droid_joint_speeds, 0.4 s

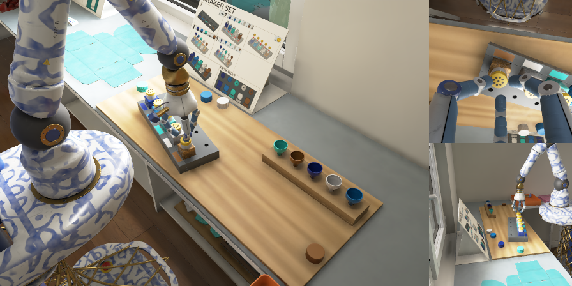R joints -2 17 -9 135 5 28 -78, 381 -36 122, 2 -1 -100, 39 92 0, 29, tips 0 -21 145, 19 11 145, -20 12 146. Torso joints 506. Base. Camera -40 -661 798, 47 55 -69, 75 -66 -2

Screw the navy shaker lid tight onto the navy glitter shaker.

[-0.30, 0.19, 0.23, -0.45, -0.11, 0.26, 0.07, 0.64, 0.000, -0.027, 0.006, 0.024, 0.014, 0.006, -0.020, 0.010, 0.004, 0.000, 0.000, 0.000, 0.000]
